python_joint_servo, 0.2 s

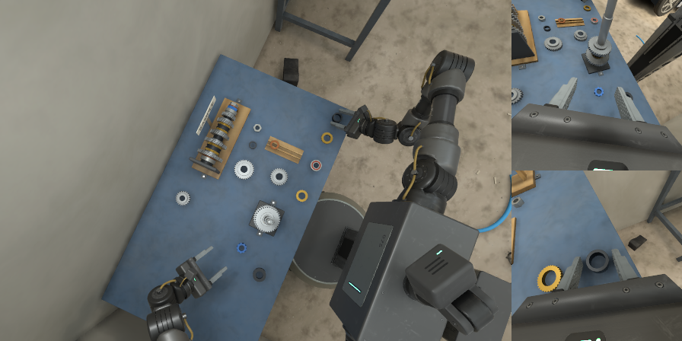R joints 26 82 -118 134 72 -37 -130, 305 -474 17, 75 -14 -65, -18 -98 0, 54. L joints 109 38 -129 88 -34 61 -141, 512 202 208, -38 -66 -64, -87 50 0, 69. Torso joints 712. Camera 467 -16 1231, 5 -10 -99, -91 -41 0
right.servo_j([0.451, 1.423, -2.054, 2.336, 1.262, -0.652, -2.267])
right.gripper.move(0.054)
left.servo_j([1.895, 0.666, -2.245, 1.537, -0.593, 1.056, -2.464])
left.gripper.move(0.069)
torso.move(0.712)

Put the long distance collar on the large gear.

right.servo_j([0.451, 1.424, -2.055, 2.336, 1.263, -0.650, -2.266])
right.gripper.move(0.022)
left.servo_j([1.895, 0.666, -2.245, 1.538, -0.593, 1.055, -2.464])
